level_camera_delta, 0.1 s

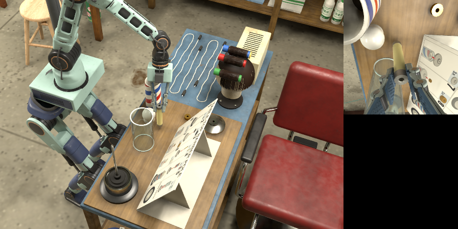R -37 1294 1099, -2 93 -36, 100 0 -6, 22. Base. Camera 1446, 1 77 63, 100 -1 0

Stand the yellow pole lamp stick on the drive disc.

R501455498500500500497 B500500500
